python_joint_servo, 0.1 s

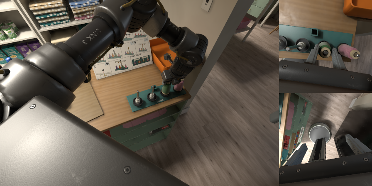R joints 142 36 -106 134 -70 41 -171, 362 -222 1269, 0 0 -100, 0 -100 0, 110. L joints 101 1 -126 85 -67 -2 39, 591 126 985, 24 24 -94, 71 -71 0, 36. Torso joints 838. Base. Head 29 54. Camera 114 35 1524, 51 29 -81, 49 -87 0
right.servo_j([2.486, 0.627, -1.858, 2.343, -1.230, 0.708, -2.980])
right.gripper.move(0.110)
left.servo_j([1.763, 0.016, -2.206, 1.485, -1.175, -0.030, 0.674])
left.gripper.move(0.036)
torso.move(0.838)
base.move(0.000, 0.000, 0.000)
head.move(0.511, 0.947)

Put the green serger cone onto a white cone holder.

left.servo_j([1.751, 0.012, -2.209, 1.478, -1.170, -0.038, 0.674])
left.gripper.move(0.000)
